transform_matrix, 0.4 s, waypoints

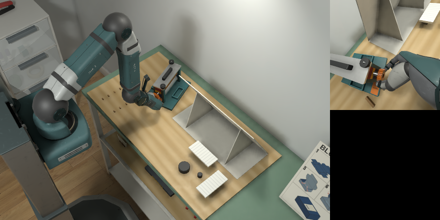R 527 113 88, 45 68 -58, 37 -73 -57, 20, tips 14 22 124, 15 70 125, 7 44 66. Base. Camera -62 -895 1467, 33 52 -78, 83 -56 -2
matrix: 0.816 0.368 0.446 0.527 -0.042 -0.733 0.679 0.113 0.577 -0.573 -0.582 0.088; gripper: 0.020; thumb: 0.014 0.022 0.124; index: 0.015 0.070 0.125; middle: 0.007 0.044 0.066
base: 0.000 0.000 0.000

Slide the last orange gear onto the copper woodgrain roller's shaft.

matrix: 0.823 0.360 0.439 0.534 -0.041 -0.733 0.679 0.116 0.567 -0.577 -0.588 0.088; gripper: 0.005; thumb: 0.016 0.029 0.123; index: 0.016 0.063 0.124; middle: 0.007 0.044 0.067
